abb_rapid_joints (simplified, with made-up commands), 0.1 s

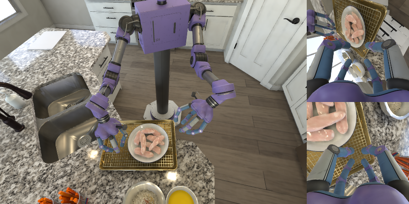R joints 38 32 79 72 -115 112, 735 -493 99, 43 6 -90, 19 -98 3, 38, tips 0 -29 179, 29 0 179, 0 29 179, -29 0 179. L joints 57 -16 53 73 -113 14, 754 -118 165, 7 -73 -68, -70 45 -56, 70, tips 0 45 179, 44 0 179, 0 -45 179, -45 0 179. Camera 1103 -338 892, -60 12 -79, 27 96 -6
T_ROB_R: MoveAbsJ [38.1,31.5,79.5,72.0,-114.8,111.9], v10, fine, tool0;
T_ROB_R: g_MoveTo 38.4;
T_ROB_R: Set_thumb [0.0,-28.8,178.5];
T_ROB_R: Set_index [28.7,-0.1,179.1];
T_ROB_R: Set_middle [0.0,29.2,179.0];
T_ROB_R: Set_ring [-29.2,0.0,179.1];
T_ROB_L: MoveAbsJ [57.0,-16.4,52.9,72.8,-113.3,13.6], v10, fine, tool0;
T_ROB_L: g_MoveTo 69.6;
T_ROB_L: Set_thumb [0.0,44.5,178.9];
T_ROB_L: Set_index [44.4,0.2,178.7];
T_ROB_L: Set_middle [-0.3,-44.7,179.1];
T_ROB_L: Set_ring [-44.5,0.1,178.8];

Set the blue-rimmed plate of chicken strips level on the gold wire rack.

T_ROB_R: MoveAbsJ [36.9,29.7,81.3,60.4,-111.5,112.3], v500, fine, tool0;
T_ROB_R: g_MoveTo 38.8;
T_ROB_R: Set_thumb [0.0,-28.9,178.6];
T_ROB_R: Set_index [29.3,0.4,179.3];
T_ROB_R: Set_middle [-0.1,29.4,179.2];
T_ROB_R: Set_ring [-29.5,-0.3,179.0];
T_ROB_L: MoveAbsJ [55.8,-14.2,56.5,77.3,-118.2,16.4], v200, fine, tool0;
T_ROB_L: Set_thumb [0.0,44.6,178.9];
T_ROB_L: Set_index [45.2,0.5,178.7];
T_ROB_L: Set_middle [-0.4,-44.5,179.1];
T_ROB_L: Set_ring [-44.7,0.2,178.7];
